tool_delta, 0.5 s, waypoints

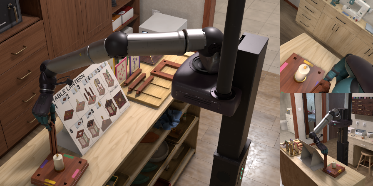R -369 1094 1234, 13 99 -10, -34 -5 -94, 8, tips 15 30 125, 15 61 126, 6 46 63, -10 43 56, -22 42 51. Base. Camera 2148, 0 60 80, 100 0 0

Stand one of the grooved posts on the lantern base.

R492507509505503501492t501516496i502485495m500500500r500500500l501500500 B500500500
